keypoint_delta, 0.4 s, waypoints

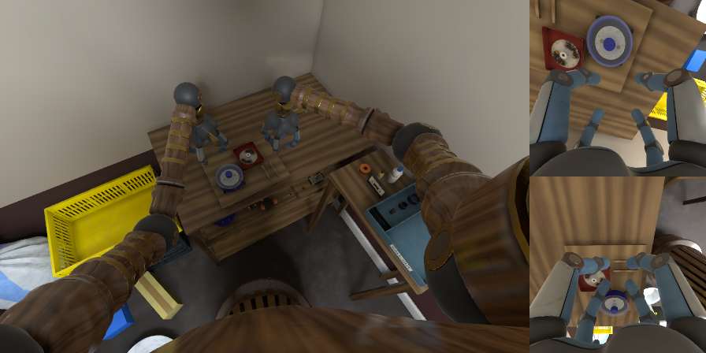R 64 844 635, 0 100 0, -30 0 -95, 47, tips 0 -34 179, 34 0 179, 0 33 179, -33 0 179. L -233 823 582, 0 100 0, 2 0 -100, 90, tips 0 55 179, 55 0 179, 0 -54 179, -55 0 179. Camera 1009, 0 87 49, 100 0 0

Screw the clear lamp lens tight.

done
